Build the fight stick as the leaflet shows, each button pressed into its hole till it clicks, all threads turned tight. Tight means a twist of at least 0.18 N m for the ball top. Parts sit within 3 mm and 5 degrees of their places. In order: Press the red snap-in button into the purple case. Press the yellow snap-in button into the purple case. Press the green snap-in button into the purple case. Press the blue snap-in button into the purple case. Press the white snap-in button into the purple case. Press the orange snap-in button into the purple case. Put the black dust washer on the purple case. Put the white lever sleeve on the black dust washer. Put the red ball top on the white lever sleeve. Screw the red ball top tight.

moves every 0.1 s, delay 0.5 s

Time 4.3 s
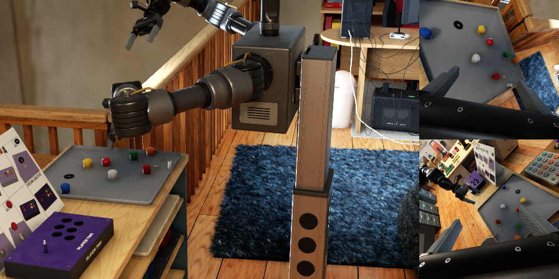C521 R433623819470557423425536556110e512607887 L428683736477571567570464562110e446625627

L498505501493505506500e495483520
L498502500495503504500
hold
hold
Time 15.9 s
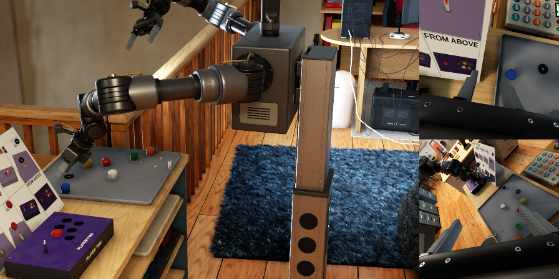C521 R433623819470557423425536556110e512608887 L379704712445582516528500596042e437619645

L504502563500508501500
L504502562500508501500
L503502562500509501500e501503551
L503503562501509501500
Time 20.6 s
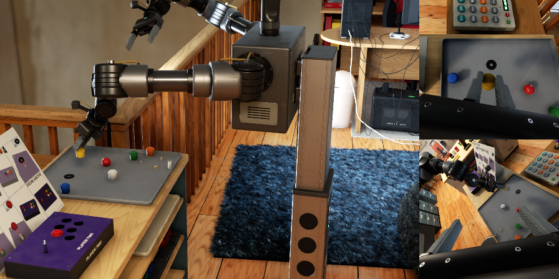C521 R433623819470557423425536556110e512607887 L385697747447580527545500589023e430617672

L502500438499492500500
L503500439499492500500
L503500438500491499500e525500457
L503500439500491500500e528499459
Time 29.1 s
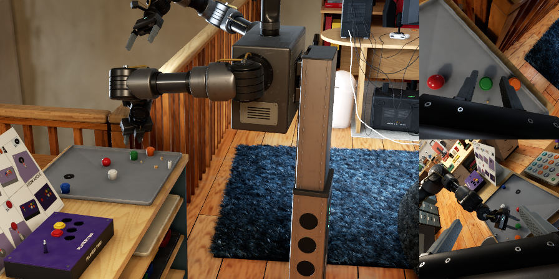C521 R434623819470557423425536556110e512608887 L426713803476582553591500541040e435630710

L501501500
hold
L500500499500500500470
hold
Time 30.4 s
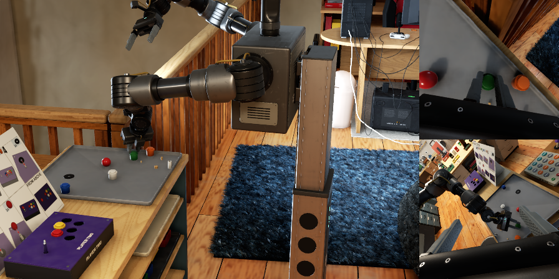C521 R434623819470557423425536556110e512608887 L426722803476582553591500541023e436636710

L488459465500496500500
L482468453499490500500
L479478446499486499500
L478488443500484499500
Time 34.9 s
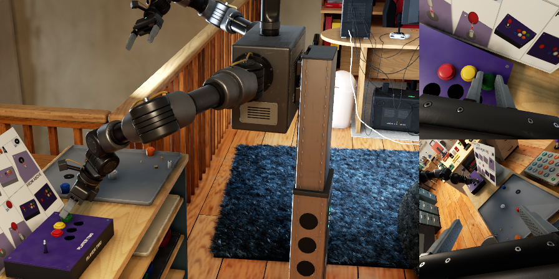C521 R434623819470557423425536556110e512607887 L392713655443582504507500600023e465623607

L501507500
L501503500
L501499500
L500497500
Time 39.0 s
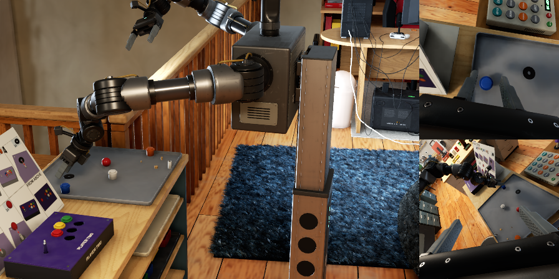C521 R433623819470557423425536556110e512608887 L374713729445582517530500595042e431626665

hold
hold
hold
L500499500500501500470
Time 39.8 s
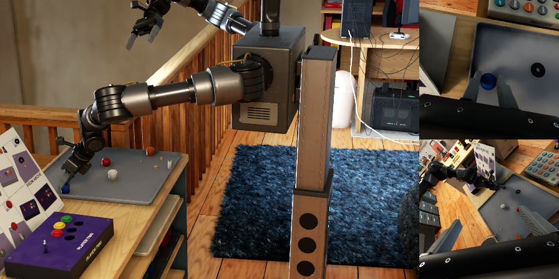C521 R434623819470557423425536556110e512608887 L375722729445582517530500595030e431632666

hold
hold
hold
L500494500
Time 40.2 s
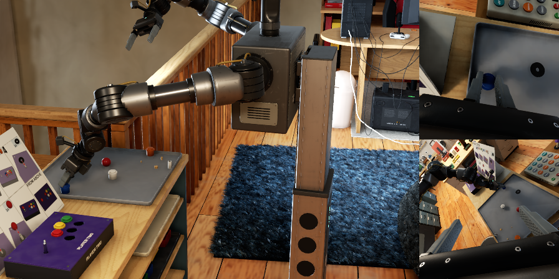C521 R434623819470557423425536556110e512608887 L375722729445582518531500595023e431632666

L500486499e499488498
L500471496e499477493
L503460490500499500500
L506455477500498500500
L510458465500497500500
L512468452500494500500
L513478445500492500500
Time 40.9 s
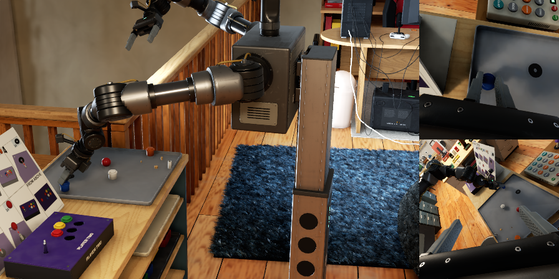C521 R433623819470557423425536556110e512608887 L374718729445582518531500595023e431630665

L514488440500491500500
L515494440500491499500e522494454
L516498439500491499500e524496455
L516500440500492500500e528498455
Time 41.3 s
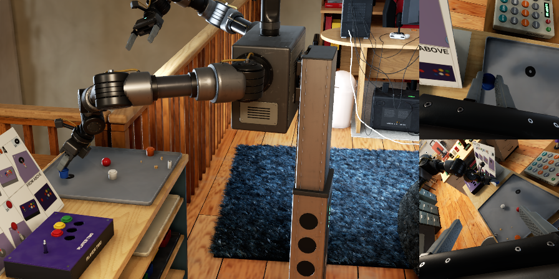C521 R434623819470557423425536556110e512608887 L377702719444581516528500596023e433619656

L516500440500492500500
L515500439500492500500
L515500440500492500500
L515501440500493500500
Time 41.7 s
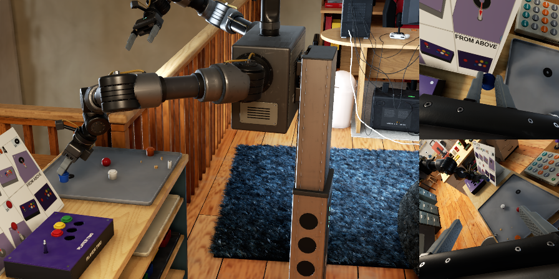C521 R433623819470557423425536556110e512608887 L382697696443582510517500599023e440615638

L516500440500493500500
L516500440500492500500
L516501440500492500500
L515503441499491500500
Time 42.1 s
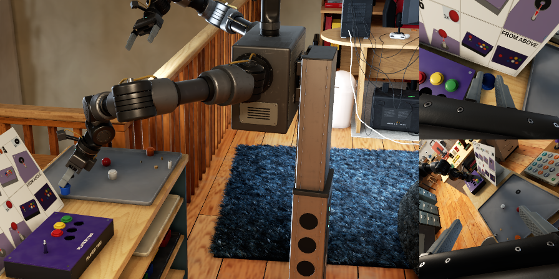C521 R434623819470557423425536556110e512608887 L388697673442582504506500600023e451615621

L513509446499493500500
L511515456500494500500
L508518471
L504516488
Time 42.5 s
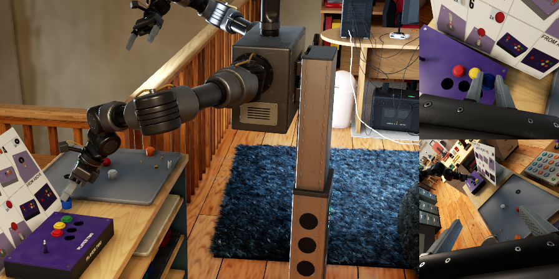C521 R434623819470557423425536556110e512608887 L394698650442582498496499600023e467618606

L501511497
hold
hold
hold
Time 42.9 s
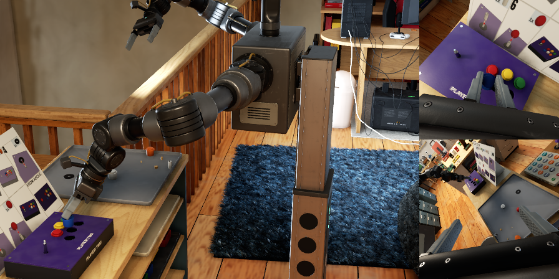C521 R434623819470557423425536556110e512608887 L399702630443582493487500599023e481621597

hold
L500504500
L499508501
L499510501
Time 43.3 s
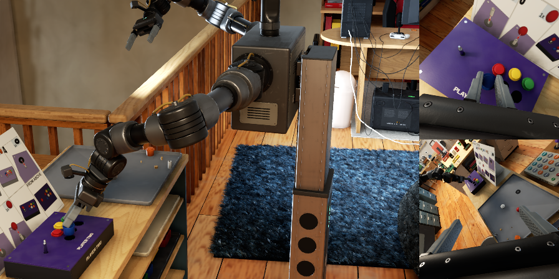C521 R433623819470557423425536556110e512608887 L399705629443582493487500599023e482622596

L499510501
L500511500e495500503
L501513500e494499503
L500514500
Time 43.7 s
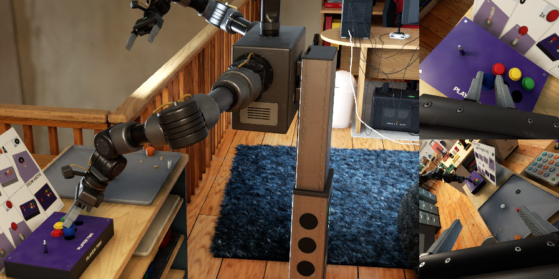C521 R434623819470557423425536556110e512608887 L399706629443582493487500599023e482622596

L500515500
L500513500
L501511500
L500511500
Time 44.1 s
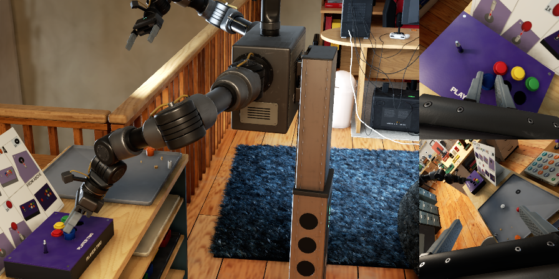C521 R434623819470557423425536556110e511608887 L399710629443582493487500599023e481623597

hold
L500508500
L500504500
L500500500
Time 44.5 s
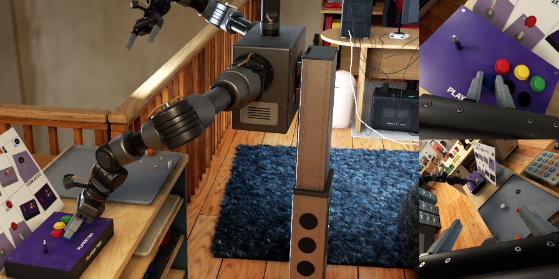C521 R434623819470557423425536556110e511608887 L399714629442581492487500599023e479623598

L500497500
L500496500
hold
hold
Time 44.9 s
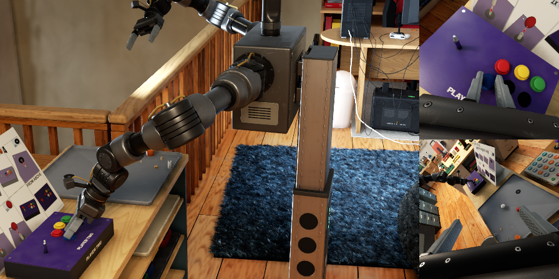C521 R434623819469557423425536556110e512608887 L399714629441581492486500599023e479623598

L500496501500500501510
L500496501500500501507
L501497501500500500500
hold
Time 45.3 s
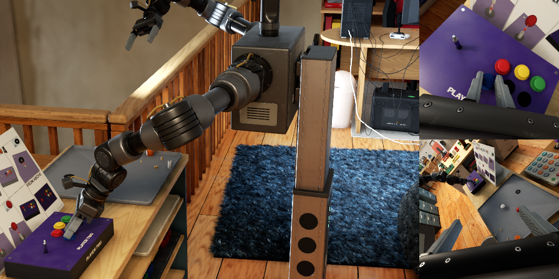C521 R433623819470557423425536556110e512608887 L399714629443582492487500599023e479623598

L500500500
L500494500
L500487503
L500478515
L498473530500501500500
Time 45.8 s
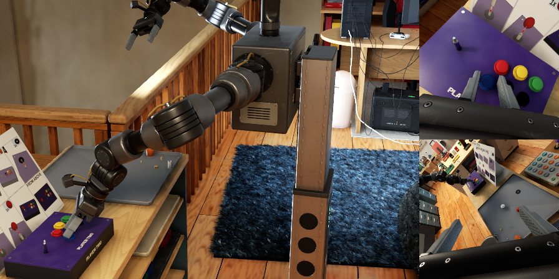C521 R434623819470557423425536556110e512608887 L399713629443582492487500599031e479623598

L496477546500508500500
L494485557500514500511
L495495562499517499500
L495499565500517499500e464494524
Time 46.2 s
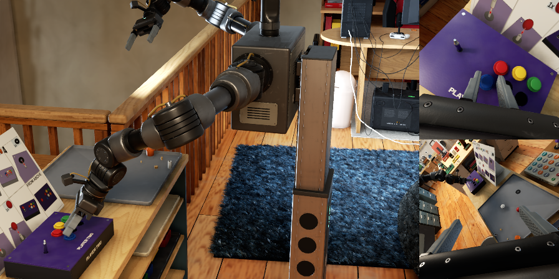C521 R433623819470557423425536556110e512608887 L399711629443582492487500599030e480622597

L496501565500516499500e463494528
L497502565500515500500e463496530
L499503566500515500500e465499533
L501503565500514500500e466500535
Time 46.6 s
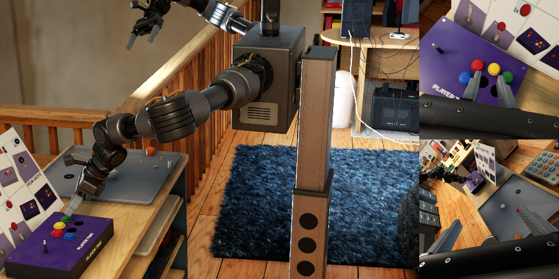C521 R434623819470557423425536556110e512608887 L398703645442582498496500600030e474620601

L503503565500514500500e468501537
L505503565500514500500e469500539
L507503564500515500500e472502539
L509503564501515499500e474501540
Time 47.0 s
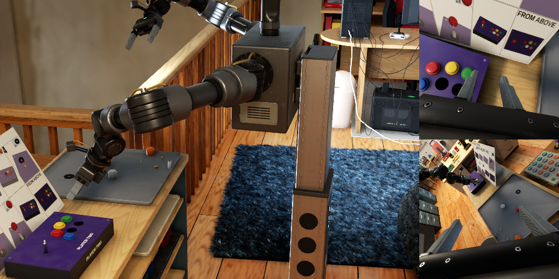C521 R433623819470557423425536556110e512607887 L396703670444582509517501599041e460618611

L511503564501514499500
L511501564500514500500
L514503563500514500500
L516503563500514500500
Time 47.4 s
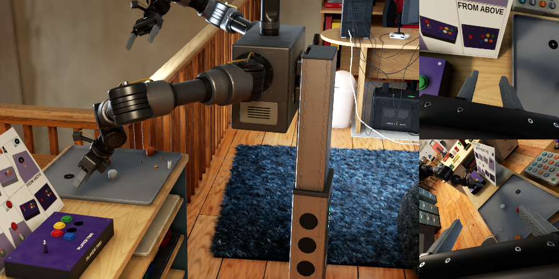C521 R433623819470557423425536556110e512607887 L397704695446582519535501594041e447618626

L517503563500515500500e485504547
L517504562500515500500e486502548
L515507557500513500500
L513512548500511500500
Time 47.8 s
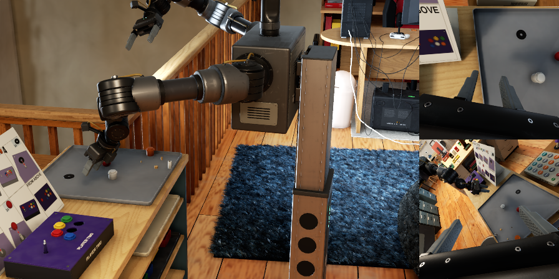C521 R433623819470557423425536556110e512608887 L401705720452583530553500585041e438619642

L509514532501507499500
L504515514
L500510503
hold
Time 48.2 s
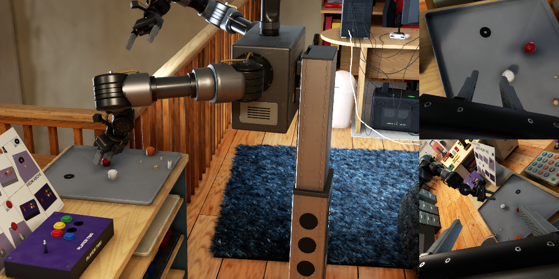C521 R434623819470557423425536556110e512607887 L407707744458583538568501573041e432621661

L500500499500500501500
hold
hold
hold
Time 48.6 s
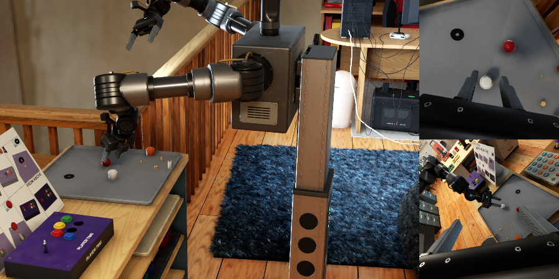C521 R434623819470557423425536556110e512607887 L411712758463583542575500566041e430625672

L500505500500500500489
L500510500
L501518500
L501521501
